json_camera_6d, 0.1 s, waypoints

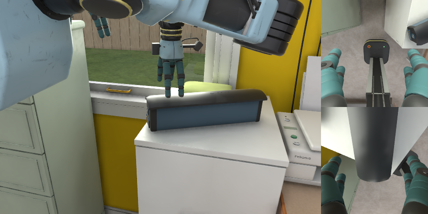R 27 -67 769, -1 90 43, 18 43 -89, 112, tips 18 -66 131, 19 66 131, -19 66 131, -19 -65 131. L -221 -217 744, 0 92 40, 96 10 -24, 112, tips 19 66 131, 19 -66 131, -19 -66 131, -19 66 131. Camera 383, 0 -92 -40
{"right": {"position": [0.027, -0.067, 0.769], "rotation": [0.983, -0.067, 0.168, 0.181, 0.428, -0.886], "gripper": 0.112, "thumb": [0.018, -0.066, 0.131], "index": [0.019, 0.066, 0.131], "middle": [-0.019, 0.066, 0.131], "ring": [-0.019, -0.065, 0.131]}, "left": {"position": [-0.221, -0.217, 0.744], "rotation": [0.263, -0.383, 0.885, 0.965, 0.103, -0.242], "gripper": 0.112, "thumb": [0.019, 0.066, 0.131], "index": [0.019, -0.066, 0.131], "middle": [-0.019, -0.066, 0.131], "ring": [-0.019, 0.066, 0.131]}}

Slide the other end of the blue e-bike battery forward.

{"right": {"position": [0.128, -0.075, 0.785], "rotation": [0.977, -0.177, 0.115, 0.180, 0.413, -0.893], "gripper": 0.112, "thumb": [0.018, -0.066, 0.131], "index": [0.019, 0.066, 0.131], "middle": [-0.019, 0.067, 0.131], "ring": [-0.019, -0.066, 0.131]}, "left": {"position": [-0.220, -0.217, 0.743], "rotation": [0.263, -0.385, 0.885, 0.965, 0.103, -0.243], "gripper": 0.112, "thumb": [0.019, 0.066, 0.131], "index": [0.019, -0.066, 0.131], "middle": [-0.019, -0.066, 0.131], "ring": [-0.019, 0.066, 0.131]}}
